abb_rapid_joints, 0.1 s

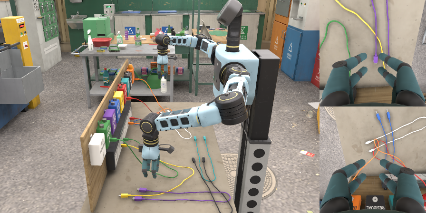R joints 98 79 -86 119 -84 99 130, 402 -325 1117, 1 0 -100, -1 100 0, 31, tips 19 -24 131, 19 23 131, -19 23 131, -19 -24 131. L joints 97 81 -116 103 -93 70 105, 421 422 947, 2 -1 -100, 12 99 -1, 25, tips 18 21 131, 19 -20 131, -19 -20 131, -19 20 131. Torso joints 785. Base. Camera 333 1379 1657, 5 -91 -40, -100 -5 -1
T_ROB_R: MoveAbsJ [97.7,78.6,-86.1,118.7,-83.7,98.6,130.2], vmax, fine, tool0;
T_ROB_R: g_MoveTo 30.6;
T_ROB_R: Set_thumb [18.6,-23.5,131.2];
T_ROB_R: Set_index [18.6,23.2,130.8];
T_ROB_R: Set_middle [-18.6,23.2,131.1];
T_ROB_R: Set_ring [-18.6,-23.7,130.9];
T_ROB_L: MoveAbsJ [96.6,81.2,-115.8,102.5,-93.2,69.8,104.8], vmax, fine, tool0;
T_ROB_L: g_MoveTo 24.6;
T_ROB_L: Set_thumb [18.3,20.5,131.2];
T_ROB_L: Set_index [18.6,-20.3,130.8];
T_ROB_L: Set_middle [-18.6,-20.3,130.8];
T_ROB_L: Set_ring [-18.6,20.2,130.9];
Set_torso [784.7];
Set_base [0.0,0.0,0.0];

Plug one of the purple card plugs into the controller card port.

T_ROB_R: MoveAbsJ [97.7,78.6,-86.1,118.7,-83.7,98.7,130.2], vmax, fine, tool0;
T_ROB_R: g_MoveTo 31.2;
T_ROB_R: Set_thumb [18.6,-24.4,131.0];
T_ROB_R: Set_index [18.6,23.6,130.9];
T_ROB_R: Set_middle [-18.6,23.0,131.1];
T_ROB_R: Set_ring [-18.6,-23.4,130.8];
T_ROB_L: MoveAbsJ [92.4,76.5,-119.4,96.0,-93.0,61.8,103.0], vmax, fine, tool0;
T_ROB_L: g_MoveTo 24.7;
T_ROB_L: Set_thumb [18.3,20.5,131.3];
T_ROB_L: Set_index [18.6,-20.0,130.7];
T_ROB_L: Set_middle [-18.6,-20.9,130.5];
T_ROB_L: Set_ring [-18.6,20.9,130.6];
Set_base [-0.1,0.0,0.0];
